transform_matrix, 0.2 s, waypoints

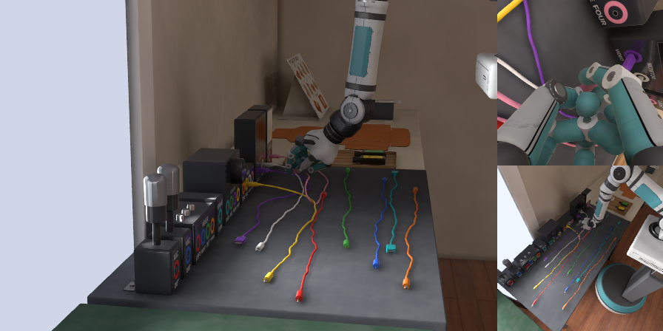R 621 -24 58, 65 -25 -72, -14 -97 22, 15, tips 0 13 126, 13 -7 147, 7 14 147, 14 -10 104, 22 8 81. Base. Camera 360 1984 519, 19 -96 -21, -98 -19 0
matrix: 0.751 -0.138 0.646 0.621 0.040 -0.967 -0.253 -0.024 0.659 0.216 -0.721 0.058; gripper: 0.015; thumb: 0.000 0.013 0.126; index: 0.013 -0.007 0.147; middle: 0.007 0.014 0.147; ring: 0.014 -0.010 0.104; little: 0.022 0.008 0.081
base: 0.000 0.000 0.000

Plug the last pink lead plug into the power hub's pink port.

matrix: 0.741 0.026 0.671 0.633 0.159 -0.978 -0.138 -0.022 0.652 0.209 -0.729 0.058; gripper: 0.025; thumb: 0.000 0.028 0.101; index: 0.000 0.014 0.135; middle: 0.009 -0.011 0.135; ring: 0.012 -0.017 0.094; little: 0.020 0.006 0.094
